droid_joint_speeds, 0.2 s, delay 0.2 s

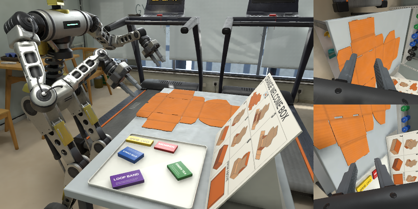R joints 30 24 -58 125 -5 -94 -29, 448 -77 902, 77 -1 -64, 64 0 77, 36. L joints -19 59 20 128 57 -66 94, 418 360 936, 65 -13 -75, 70 -30 65, 36. Torso joints 410. Base. Camera 836 -936 1219, -30 88 -38, 95 32 -1

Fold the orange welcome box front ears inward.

[0.00, 0.00, 0.00, 0.00, 0.00, 0.00, 0.00, 0.68, 0.25, -0.51, -0.37, -0.12, -0.82, 0.14, 0.55, 0.67, 0.000, 0.000, 0.000, 0.00]
